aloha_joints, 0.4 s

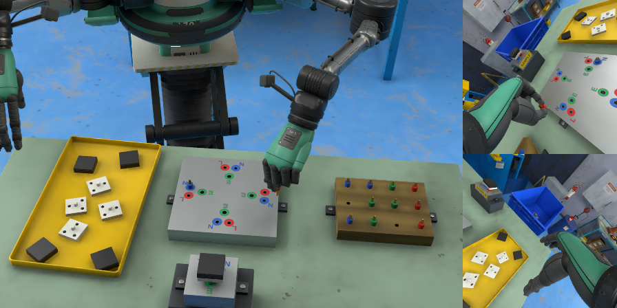R joints 98 69 -59 100 -103 88 -153, 539 -344 272, 0 0 -100, 100 0 0, 96, tips 15 -12 123, 21 106 124, 4 106 125, -13 107 122, -28 104 102. L joints 96 47 -84 89 89 -58 -1, 601 135 106, -1 1 -100, -73 68 1, 1, tips 15 -35 124, 16 -57 125, 7 -45 63, -10 -43 56, -22 -42 51. Torso joints 228. Base. Camera 1456 -86 997, -73 11 -68, 15 99 0
[1.671, 0.812, -1.464, 1.549, 1.551, -1.010, -0.020, 0.01, 0.015, -0.035, 0.124, 0.016, -0.057, 0.125, 0.007, -0.045, 0.063, -0.010, -0.043, 0.056, -0.022, -0.042, 0.051, 1.704, 1.200, -1.022, 1.739, -1.803, 1.537, -2.663, 1.00, 0.015, -0.012, 0.123, 0.021, 0.106, 0.124, 0.004, 0.106, 0.125, -0.013, 0.107, 0.122, -0.028, 0.104, 0.102, 0.228, 0.000, 0.000, 0.000]

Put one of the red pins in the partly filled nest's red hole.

[1.656, 0.633, -1.449, 1.532, 1.637, -1.029, -0.189, 0.00, 0.016, -0.046, 0.121, 0.018, -0.045, 0.121, 0.007, -0.045, 0.063, -0.010, -0.042, 0.056, -0.021, -0.042, 0.051, 1.701, 1.201, -1.023, 1.738, -1.804, 1.534, -2.663, 1.00, 0.015, -0.012, 0.123, 0.021, 0.106, 0.124, 0.004, 0.106, 0.125, -0.013, 0.107, 0.122, -0.028, 0.104, 0.102, 0.229, 0.000, 0.000, 0.000]
